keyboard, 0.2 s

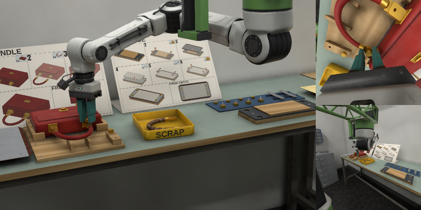R -249 504 1584, 0 100 -1, -87 1 50, 24. Base. Camera 563, -1 28 96, 100 4 0

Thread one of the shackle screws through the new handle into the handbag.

> r1 q12 z5
